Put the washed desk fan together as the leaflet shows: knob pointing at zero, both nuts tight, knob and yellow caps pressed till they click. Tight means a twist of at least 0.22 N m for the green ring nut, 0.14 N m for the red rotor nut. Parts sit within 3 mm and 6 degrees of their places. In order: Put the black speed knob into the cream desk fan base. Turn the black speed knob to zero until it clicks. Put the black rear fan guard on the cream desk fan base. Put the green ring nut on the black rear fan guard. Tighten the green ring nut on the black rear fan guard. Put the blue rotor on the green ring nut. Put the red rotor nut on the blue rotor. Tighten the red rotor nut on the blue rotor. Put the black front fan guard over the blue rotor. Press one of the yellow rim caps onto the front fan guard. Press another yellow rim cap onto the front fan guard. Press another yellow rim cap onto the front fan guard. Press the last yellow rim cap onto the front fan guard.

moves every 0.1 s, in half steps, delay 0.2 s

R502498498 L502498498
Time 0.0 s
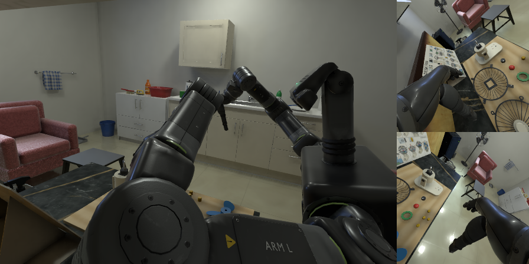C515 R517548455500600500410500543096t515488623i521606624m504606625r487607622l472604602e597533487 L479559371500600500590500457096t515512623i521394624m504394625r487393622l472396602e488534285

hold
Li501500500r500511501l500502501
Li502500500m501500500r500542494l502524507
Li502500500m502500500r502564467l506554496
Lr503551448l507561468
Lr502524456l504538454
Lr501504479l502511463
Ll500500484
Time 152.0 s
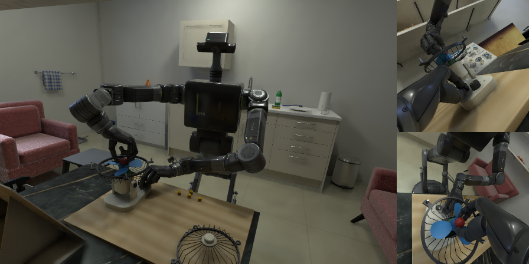C515 R435578427500600500590499543023t515527624i524566625m506564625r490540566l479539559e404526487 L448615442440567456554575540000t515452621i524451625m507450625r490457556l478458551e558575439

R500498502500556502500t502518495i499491497m500492497r500500497l501501497e469496546
R502498502498580500500t503518494i499490497m500491497r500500497l501501498
R502498502498596500500t503521493i498488496m500490496r500500497l501501498e453492583
R502498502500602500500t504524492i498487496m499489496l500500498
R502498502500604500500t505526490i497486495m499488495r500500497l500500498
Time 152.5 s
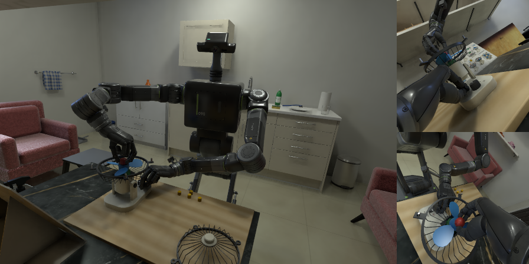C515 R434578427500600500600500500019t514530624i524564625m506563625r490541562l479540556e399525496 L448615442440567456554575540000t515452621i524451625m507450625r490457556l478458551e558575440

R502498502498598500500l500500498e475478570
R502496502498592500500m500489495r500501497l500501498
R504496502498584498500l500501498e491468539
R504496500498578498500
R504496500500576500500r500501498l500501499
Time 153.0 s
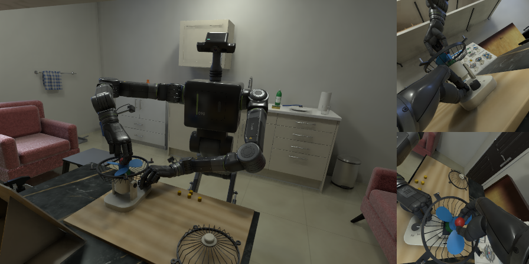C515 R434578427500600501565501424018t514530624i523564625m506563624r490541558l478541553e391521514 L448615442440567456554575540000t515452621i524451625m507450625r490457556l478458551e558575440

R504496500500576500500e504470502
R504496500500576500500
R504498500500576500500
R504498500502586502500
R504498500502598502500e522490436
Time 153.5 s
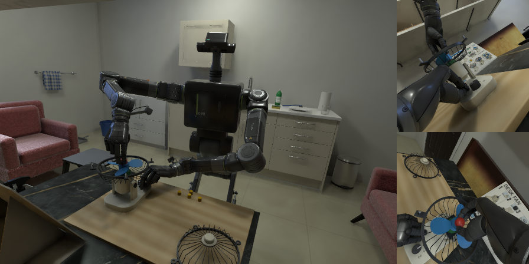C515 R434578427501600500505500400018t514530624i523564625m506563624r490542556l478542551e391514517 L448615442440567456554575540000t515452621i524451625m507450625r490457556l478458551e558575439

R504498498500604502500
R502498498500606502500e542482413
R502498498500608502500
R502496498502600502500
R502496498502566502500
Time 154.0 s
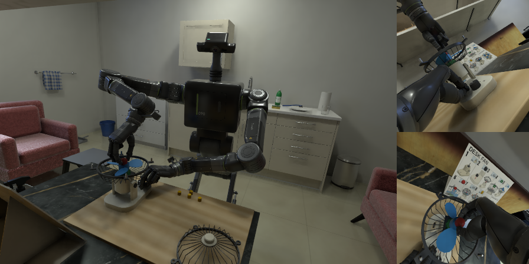C515 R435578427501600499428500430018t514530624i523564625m506562624r490542556l478542551e397512502 L448615442440567456554575540000t515452621i524451625m507450625r490457556l478458551e558575439

hold
hold
Rt507527490r500501500
hold
R502496498500516500500
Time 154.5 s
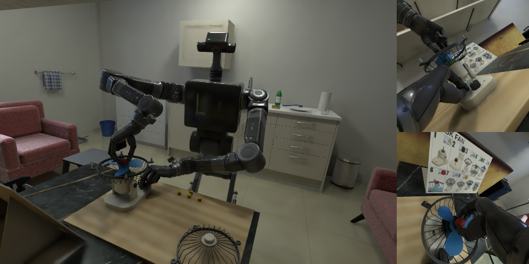C515 R435578427500600499408500462018t513530624i523564625m506562624r490542556l478542551e403512491 L448615442440567456554575540000t515452621i524451625m507450625r490457556l478458551e558575440

R502496498500542500500e522498470
R502496498502560500500
R502496498502568502500e543480453
R502496498502570502500e549466459
R502496500502570500500e550464461
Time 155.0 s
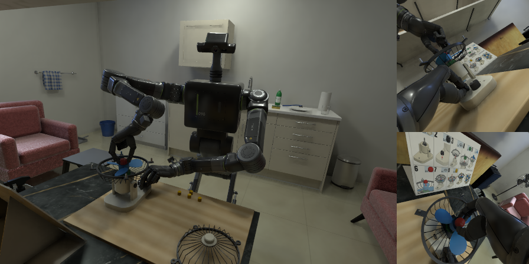C515 R435578427501600499400501490018t513530624i523564625m506563624r490543556l478542551e407512486 L448615442440567456554575540000t515452621i524451625m507450625r490457556l478458551e558575439

R500496500502570500500t510527490m499489496e542478467
R500496500502570500500e538484471
R502496502502570500500e534492474
R500496504502570500500t513527490m500488495e532492476
R502496504502556500500e529488482
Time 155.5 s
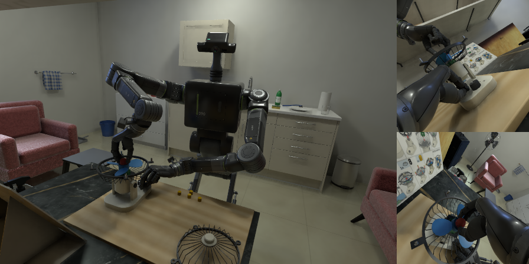C515 R435578427500600499412500548018t509531623i523562625m506564625r490543556l478542551e417505477 L448615442440567456554575540000t515452621i524451625m507450625r490457556l478458551e558575440

R502496502500530500500t515527489i498488496
R502496502500510500500
Rt517527489m499486494
hold
Rt513521493i498491497m499490496
R502496502500500500500t504507499i499497499m500496499
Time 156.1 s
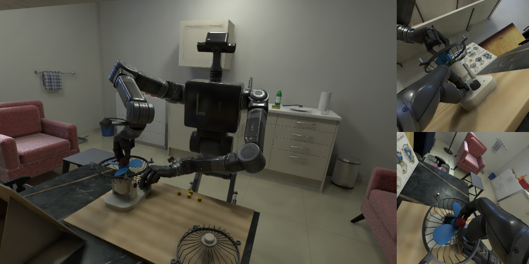C515 R435578427500600500431500572017t509531623i524562625m506564625r490543556l478542551e423503474 L448615442440567456554575540000t515452621i524451625m507450625r490457556l478458551e558575440

Rt499500500i500501500m500501500
R502496502500498500500t500499500m500501500
R502496502t501499500i500502500m500502500 L502498502
R502492502t501498500i500502500m500502500 L502488502
R502488502t501496500i500504500m500504500 L502476504
R502472502m500502500 L507468510
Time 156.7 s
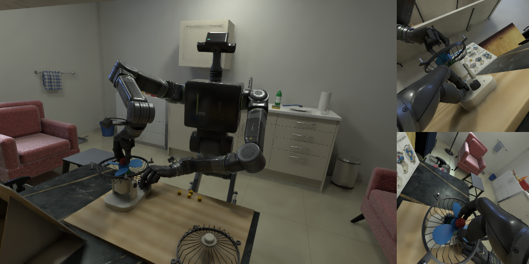C515 R435578427500600500430500571022t508528624i525564625m506566625r490543556l478542551e423503474 L448615442440567456554574540000t515452621i524451625m507450625r490457556l478458551e558575440

R502462502t502497500r500499502l500499502 L511468521502500498500
R502468502t504499500i499501500r500497504 L521470539509500489500e501486488
Rt505500501i499501501r500498506l501498505 L530470554518498475500e497484488
Rr500499504l500499504 L532472560533498456500e496500500
Rt503500501l500500503 L528472558544498441500e483506509
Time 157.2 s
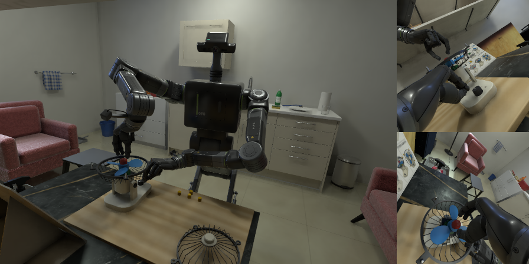C515 R435572427500600500430500572029t511524624i524568625m506569625r490541559l478541553e422500475 L451608448443572459557570543000t515453622i524451625m507450625r490457556l478458551e559573438

Ri500501500r500500502l500500502 L517478543550498435500t501496499i499504498m499505498r500499499l500499499e458488505
Rt501500500 L508484526548500437500t500503501i501500500m499501500e442466496
Rr500500502 L501490512539500449500m499500500r500501501l501501501
Rr500500502l500500501 L500496504526500466500t500504500i500499500r500502503l501502503
Rr500500502 L502498502513500483500t500503500i500499500r500502504l501502504
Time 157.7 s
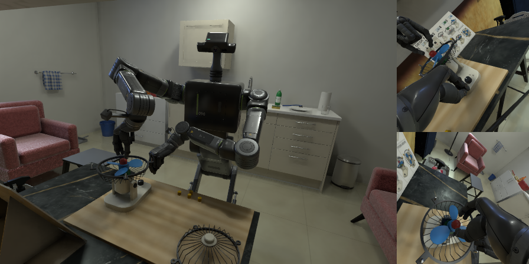C515 R435572427500600500430500572030t515524625i524569626m506569625r490540563l478540558e422500475 L457604459488599492578514560000t515454622i524451625m506450626r490456555l478458550e552570438

Lm499500500
Rl501499501 Lm499499500r500500502
Lt500503501i501498501
L500498500
Rt500504499i499498499m500498499 L506498496t500505501i502494502m500497501r500500501l501500501
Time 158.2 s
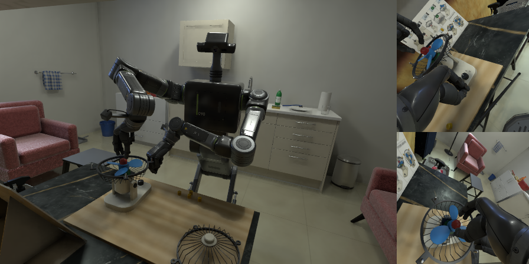C515 R435572427500600500430500572030t515525625i524569626m506569625r490540566l478539559e422500475 L458604460499600500579500561000t514455621i524452625m505450625r490459560l478460554e547567438

Rt501508498i499495499m500496499r500500498l500500499 L519496487t499515502i502487502m500488502r500500502l500500502
R508488505500494500500t500503500i500498500m500499500r499500500l500500501 L540496471t499525502i502478502m499479502r500499503l500501504
R519470511500484500500t500505499i500498500m500498500r500500499l500500499e505470510 L563494452500498500500t500523501i500482500m501478500r500499503l500501504
R536466524498468500500t500496501i500501501m500501501r500500501l500500501e509448517 L576494437i499484498m501485499r500500502
R557478536500450500500i500501500m500501500r500500501e509448519 L583494426
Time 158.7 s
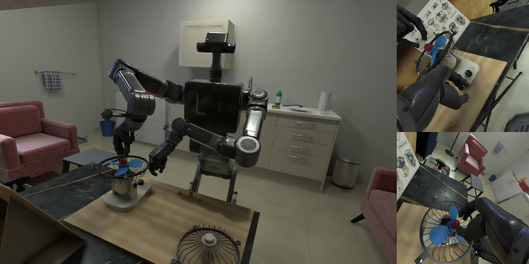C515 R435571427500600500428500570022t515530624i523566625m506566625r490540565l479539559e422500475 L463604456499600500579501561023t514473623i527436628m504434627r490458562l478461557e552567436

R569494548500436500500t500496501e505462518 L581494423t500501500i499495499r500501501
R576498553500428500500 L579494419m501500500r500501501
R576498553500426500500 L573494417t501499501i499500500e593472488
R576498553502426500500 L569494415500498500500i499501500r500501501e588468492
R578498553502426500500 L564494414t501499501i499501499m500501499
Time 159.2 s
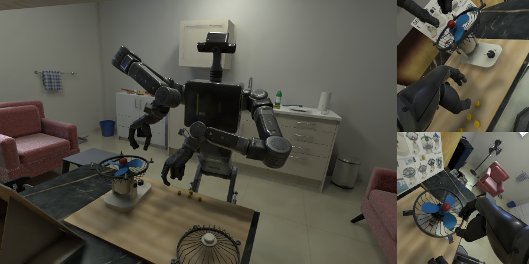C515 R450568437500600499403500526026t515526624i523567625m506567625r490540566l478539560e424489480 L483603436499600500579501562044t514482623i525424626m506424626r490459565l478461559e576563430

R578498553500426500500 L564494410r500501501
R576506553500428500500 L560494408
R572526551500432498500 L554494406
R559554542502442498500e520530467 L548494405500498500500
R540584529502460500500 L546494401
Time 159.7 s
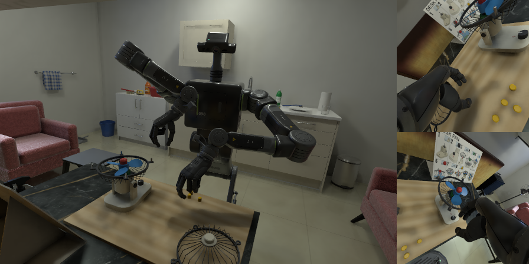C515 R470569451499600500407499462026t515526624i523567625m506567625r490540566l478539560e427484480 L499602413499600500578501562041t515481624i524425625m506425625r490460566l478461559e596556429

R521604517500478500500 L541494399
R509614507e507610447 L539494397e508476495
R502612504500498498500e491634460 L533494398
R498612504e484640473 L530492400498498500500e487484491
R496594504e491612487 L521494416
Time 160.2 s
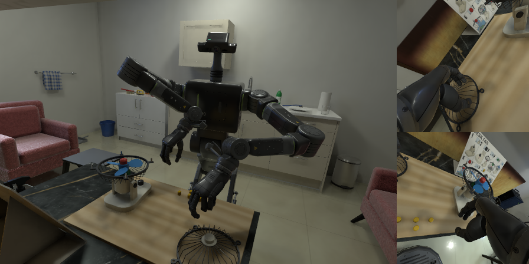C515 R478593455500600500420500440026t515526624i523567625m506567625r490540566l478539560e433500469 L510601387499600501578500563041t515481624i524425625m506425625r490460566l478461559e603550430

R498568504e488590497 L514498443
R498532500e488554505 L508490465
Re494526504
R498502502
hold
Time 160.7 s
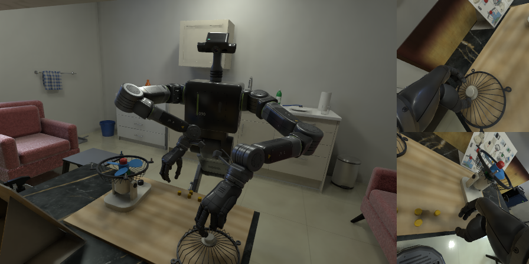C515 R478611456500600500420500440026t515526624i523567625m506567625r490540566l478539560e430526465 L514600370499600500577501563041t515481624i524425625m506425625r490460566l478461559e600548428

hold
hold
R500498502
R498498504 L498498502
L496498502
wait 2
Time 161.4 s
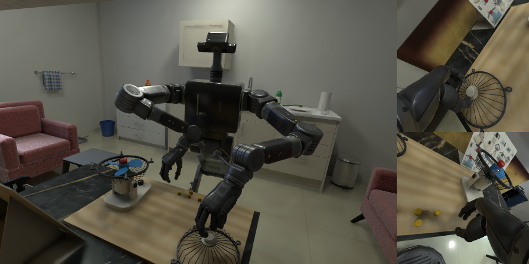C515 R478611456500600500420500440026t515526624i523567625m506567625r490540566l478539560e430527465 L514600370499600500577501564041t515481624i524425625m506425625r490460566l478461559e600548428

hold
L500516502
L500534500
L500540500
L500530500
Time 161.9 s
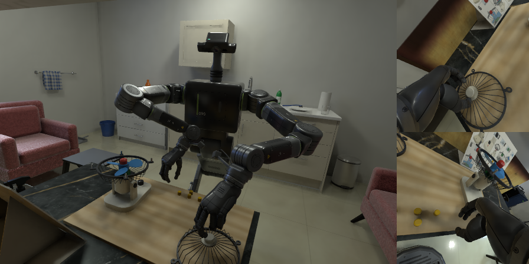C515 R477611456500600500420500440026t515526624i523567625m506567625r490540566l478539560e429527466 L514601370499600500577501564041t515481624i524425625m506425625r490460566l478461559e599548428

L500514502
hold
hold
hold
L498498502t500497500i500502500m500503500
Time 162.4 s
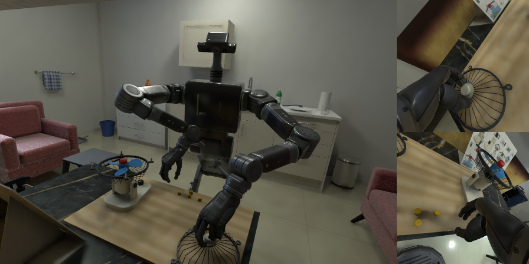C515 R477611456500600500420500440026t515526624i523567625m506567625r490540566l478539560e429527466 L514608370499600500577501564041t515481624i524425625m506425625r490460566l478461559e598552428

Lt500495500i500504500m500505500
hold
Lt500495500i500504500m500505500
Lt500496500i500504500m500505500
Lt500496500i500504500m501500500
Lt500498500i500504500m500498500
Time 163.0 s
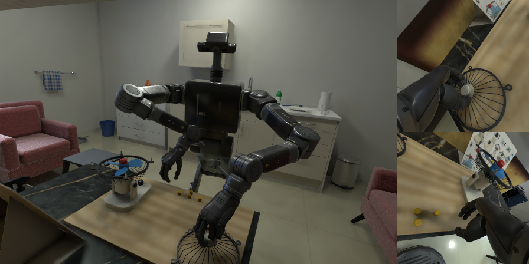C515 R477611456500600500420500440026t515526624i523567625m506567625r490540566l478539560e429527466 L514608370499600500577501564031t515476625i524430625m506431625r490460566l478461559e598552428

Lt500501500i500504500m500498500
Lt500501500i500504500
Lt500495499i499500500m500502500
Lt501490498i499502499m500504499r500499498l501500498
Lt501486497i499503499m500506498r500500497
L500498502t501489497i499506498r500500497l501499497
L500490502m500504499r500500497
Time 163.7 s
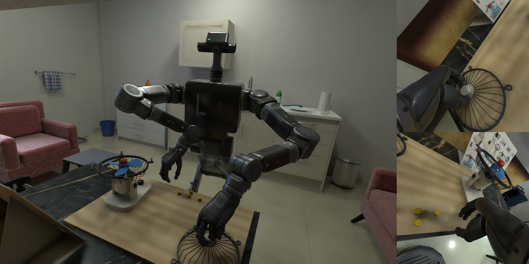C515 R477611456500600500420500440026t515526624i523567625m506567625r490540566l478539560e429527466 L514608370499600500577501564026t515473624i523433625m506432625r490460566l479461559e598552428

L498480502i499507498r500500497l501500498
L496460502t501490498r500500497l500500498
L492444507r500500497l500500498
L483428513
L470420524r500499497l500499498e489462487
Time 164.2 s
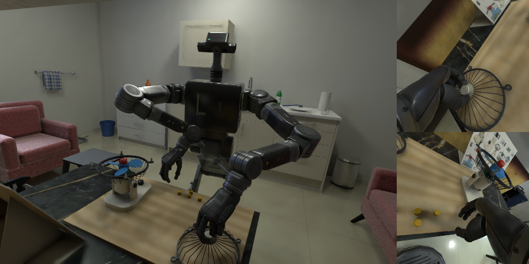C515 R477611456500600500420500440026t515526624i523567625m506567625r490540566l478539560e429527466 L514605370499600500577501563024t515472624i523433625m506433625r490460561l479460555e598550428

L454414535
L441414544
L433414548r499499499l500499498
L433416550500498498500
L431414551
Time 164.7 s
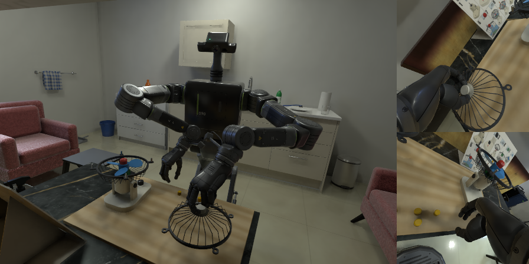C515 R477611456500600500420500440026t515526624i523567625m506567625r490540566l478539560e430527466 L505585377499600500577501564024t515472624i523433625m506433625r490459557l479459552e595542425

L431414551r500499499
L431422551e445456490
L433432552
L433450550
L433466550
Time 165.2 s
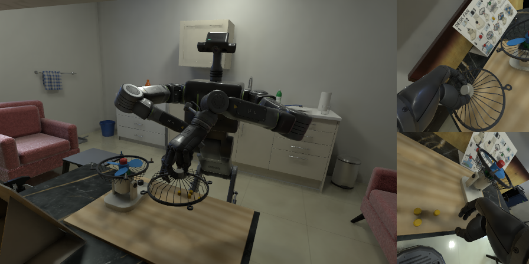C515 R477611456500600500420500440026t515526624i523567625m506567625r490540566l478539560e430527466 L488564389500600500577501564024t515472624i523433625m506433625r490458556l478458551e582532421

L433482550500498500500
L433492550
L433498550
L433498550e439490510
L433496550e437488512
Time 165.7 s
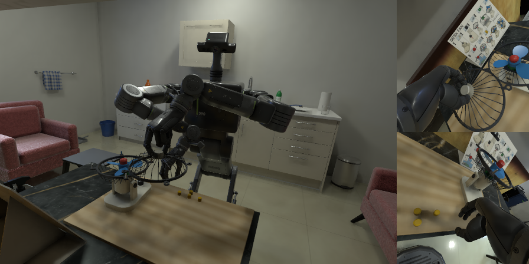C515 R477611456500600500420500440026t515526624i523567625m506567625r490540566l478539560e430527466 L470557401500600500576500565024t515472624i523433625m506433625r490458556l478458551e566527421

L435496550e437490516
L435498550500498502500e437494518
L435498550e435490522
L433510550e437482524
L435516550e438468528
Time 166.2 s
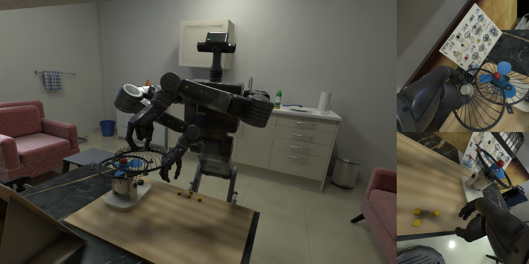C515 R477611456500600500420500440026t515526624i523567625m506567625r490540566l478539560e430526466 L453557414500600500576500565024t515472624i523433625m506433625r490458556l478458551e550525425

L445520544e444468528
L454514537e454482525
L468508526
L481500517
L493496509
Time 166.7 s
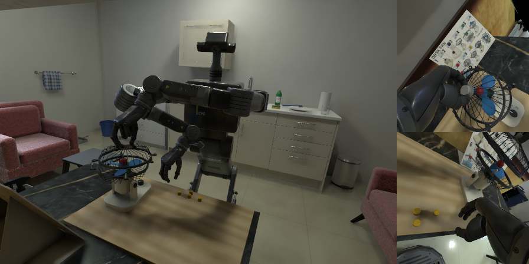C515 R477611456500600500420500440026t515526624i523567625m506567625r490540566l478539560e430526466 L437561425500600500575500566024t515472624i523433625m506433625r490458556l478458551e535519431

Lt500490498i500506499m500504499r500499500
hold
hold
L502498502500498500500
hold
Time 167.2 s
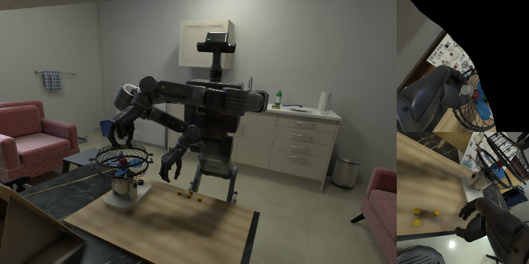C515 R477611456500600500420500440026t515526624i523567625m506567625r490540566l478539560e430527466 L434562427499600500575501566024t514472624i524434625m506433625r490457556l478458551e532519433

hold
L506504500500492500500
L506512498500486500500
L506516500500488500500
L504512500500494500500t502490497
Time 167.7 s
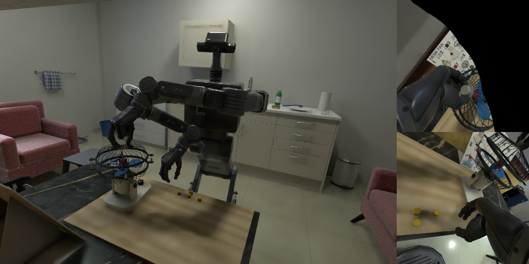C515 R477611456500600500420500440026t515526624i523567625m506567625r490540566l478539560e430527466 L435562427499600500574500568023t514472624i524434625m506433625r490457556l478458551e532519433

L502508502
L502506502
hold
hold
hold
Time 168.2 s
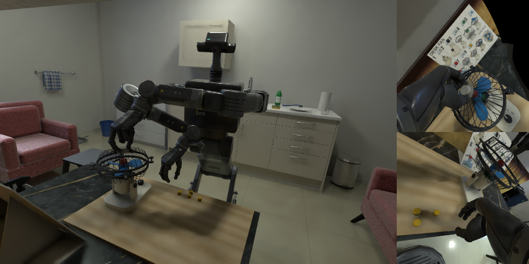C515 R477611456500600500420500440026t515526624i523567625m506567625r490540566l478539560e430527466 L435566427500600500570500572023t514472624i524434625m506433625r490457556l478458551e532521434

hold
hold
L506496500
Lt503490498m499505498
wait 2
L502504502
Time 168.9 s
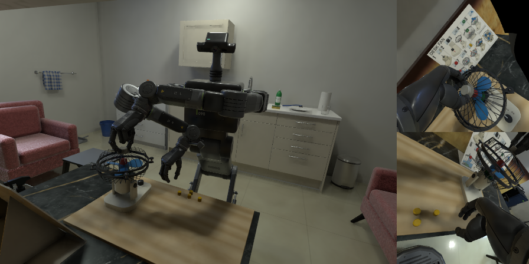C515 R477611456500600500420500440026t515526624i523567625m506567625r490540566l478539560e430527466 L435566427499600500570500572023t514472624i524434625m506433625r490457556l478458551e532521433

L502512502
L502514502
L504510502
L504504502
Li498507498m501503499
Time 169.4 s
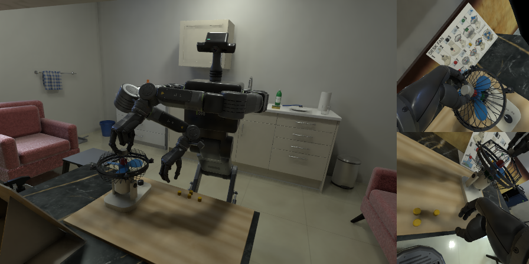C515 R477611456500600500420500440026t515526624i523567625m506567625r490540566l478539560e430527466 L435568427499600500570500572023t515472624i524434625m505434624r490457556l478458551e532522433

hold
hold
L502498500500498500500t501495499i500503499m500502500
Lt500499500i501500500m499500500
L502498502500496500500t500501500i500499500m499499500
L502498502500496500500t500501500i500498500m500498500
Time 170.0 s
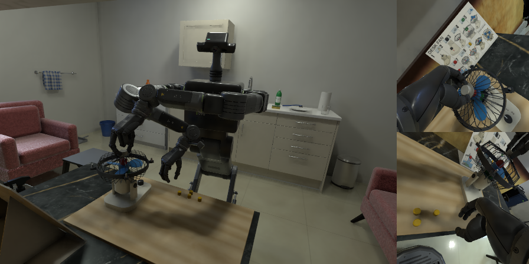C515 R477611456500600500420500440026t515526624i523567625m506567625r490540566l478539560e430527466 L435569427499600500569500572024t515472625i524433625m506434625r490457556l478458551e532523433

L502494502t500502500i499498500m500497500
L504488502t500503500i500497500m500497500
L504472502t500505500i500496500m500496500r500502503l500501503
L502460502i500497500r500503504
L502468502r500502506l501502506
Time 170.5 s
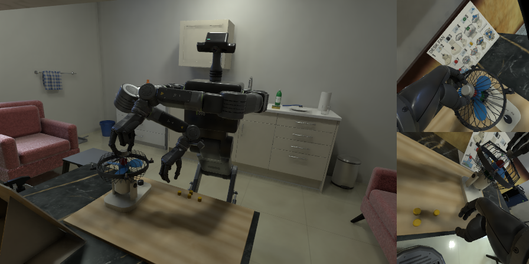C515 R477611456500600500420500440026t515526624i523567625m506567625r490540566l478539560e430527466 L435568427500600500568500573030t515475625i524430625m505430625r490457556l478458551e532522433

L502486502m501499501r500500504l500501503
Lr500500503
Lr500500502l500500502
Lr500500502
R508488497 L510496499r500500502
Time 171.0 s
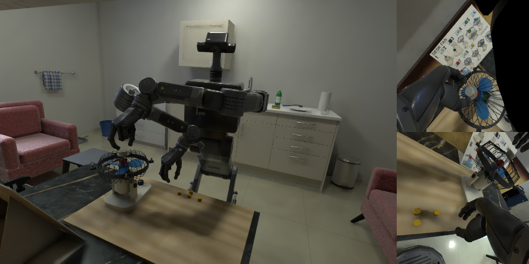C515 R477611456500600500420500440026t515526624i523567625m506567625r490540566l478539560e430527466 L435563427500600500568500573036t515479625i524428625m506428626r490460563l478460556e531520434

R519472489 L522494493r500500502l500500502
R540468473 L545490481i499500500e541490477
R563480456 L572484469l501500501
R580494443 L594480460
R590498436e578508469 L603480457
R590508436e580516473 L603480457
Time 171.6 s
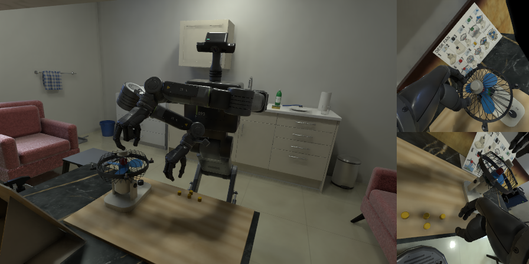C515 R484606451500600500420500440026t515526624i523567625m506567625r490540566l478539560e435525463 L443562423499600500568500573036t515479625i524428625m506428626r490460566l478461559e539518429

R588522440e571554483 L601478457
R571526451e552578495 L601478457
R550516467e532568502 L601478457
R527506480e516542503 L601480457
L599478457
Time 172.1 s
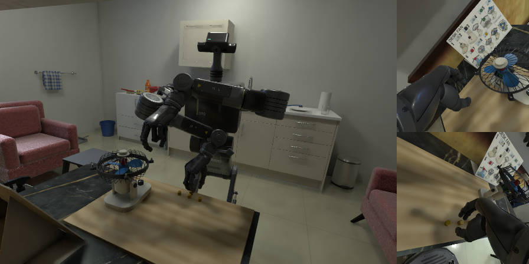C515 R506610435500600501420500440026t515526624i523567625m506567625r490540566l478539560e453535457 L469557412499600500568501573036t515479625i523428625m506428626r490460566l479461559e565518422

L601480455
L601478455e597498514
L601480457e589496518
L599480457e586500522
L599480457e584504527
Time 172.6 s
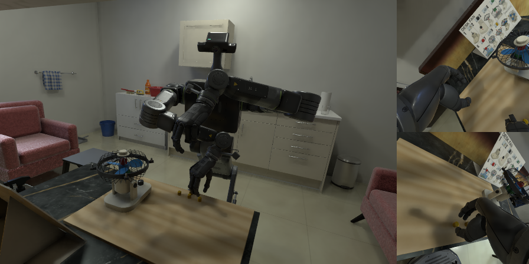C515 R509611432500600500420500440026t515526624i523567625m506567625r490540566l478539560e455540458 L496552400499600500568501573036t515479625i523428625m506428626r490460566l479461559e591518423

L599478457
L601478455
L601478457
L599480457
L594480460
